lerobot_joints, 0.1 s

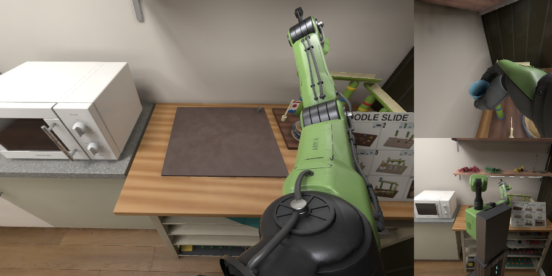R joints 49 69 59 -78 104, 423 -837 325, 55 -54 -64, -66 -75 6, 42, tips 15 17 124, 24 75 126, 6 74 125, -11 43 56. Torso joints 646. Base. Head -40 45. Camera 113 -53 574, 54 -45 -70, -64 -77 0
{"j1.pos": 49.3, "j2.pos": 68.9, "j3.pos": 58.5, "j4.pos": -77.9, "j5.pos": 103.9, "grip.pos": 44, "thumb_x.pos": 15.4, "thumb_y.pos": 17.1, "thumb_z.pos": 124.5, "index_x.pos": 23.5, "index_y.pos": 75.2, "index_z.pos": 125.5, "middle_x.pos": 6.3, "middle_y.pos": 73.6, "middle_z.pos": 125.5, "ring_x.pos": -10.7, "ring_y.pos": 42.7, "ring_z.pos": 55.9, "t1.pos": 645.9, "forward.pos": 0.0, "left.pos": 0.0, "turn_left.pos": 0.0, "pan.pos": -39.9, "tilt.pos": 44.8}

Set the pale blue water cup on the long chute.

{"j1.pos": 50.5, "j2.pos": 69.6, "j3.pos": 53.7, "j4.pos": -74.3, "j5.pos": 103.3, "grip.pos": 29, "thumb_x.pos": 17.2, "thumb_y.pos": 38.2, "thumb_z.pos": 120.4, "index_x.pos": 22.6, "index_y.pos": 64.9, "index_z.pos": 124.1, "middle_x.pos": 6.0, "middle_y.pos": 63.3, "middle_z.pos": 123.0, "ring_x.pos": -10.8, "ring_y.pos": 42.7, "ring_z.pos": 55.8, "t1.pos": 646.0, "forward.pos": 0.0, "left.pos": 0.0, "turn_left.pos": 0.0, "pan.pos": -39.9, "tilt.pos": 44.8}
